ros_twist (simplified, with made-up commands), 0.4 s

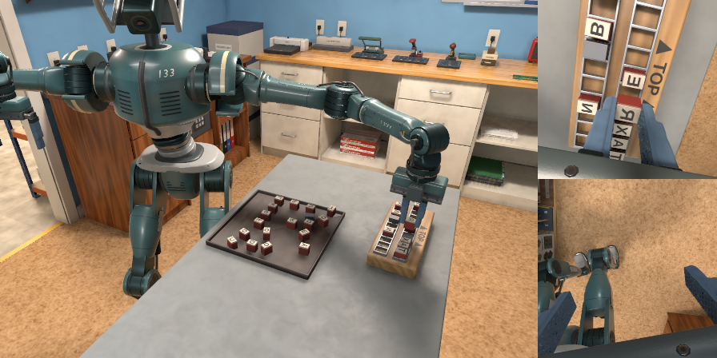R 271 -309 1076, 0 0 -100, 0 -100 0, 110. L 359 695 950, -1 0 -100, 42 91 -1, 23. Base. Camera 1123 431 1488, -86 -8 -50, -9 100 -1

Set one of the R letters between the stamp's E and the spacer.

right_twist: {linear: {x: 0.000, y: 0.000, z: 0.000}, angular: {x: 0.00, y: 0.00, z: 0.00}}
right_gripper: {position: 0.110}
left_twist: {linear: {x: -0.002, y: 0.004, z: -0.003}, angular: {x: 0.01, y: 0.00, z: 0.04}}
left_gripper: {position: 0.014}
cmd_vel: {linear: {x: 0.000, y: 0.000}, angular: {z: 0.000}}
